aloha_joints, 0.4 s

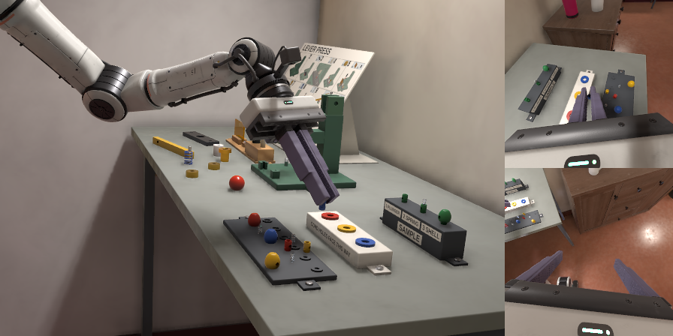R joints 57 124 -19 143 -61 78 44, 285 -359 319, 43 -3 -90, -16 -99 -4, 128. L joints 40 23 -31 85 -125 67 -22, 631 89 80, 47 -54 -70, -76 -66 0, 9. Torso joints 342. Base. Camera 530 -786 325, -1 97 -24, 100 2 6
[0.700, 0.400, -0.542, 1.480, -2.178, 1.163, -0.384, 0.07, 0.997, 2.158, -0.335, 2.490, -1.069, 1.369, 0.765, 1.00, 0.342, 0.000, 0.000, 0.000]

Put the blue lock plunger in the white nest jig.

[0.722, 0.248, -0.603, 1.444, -2.560, 1.116, 0.018, 0.06, 0.998, 2.159, -0.334, 2.490, -1.069, 1.369, 0.765, 1.00, 0.342, 0.000, 0.000, 0.000]
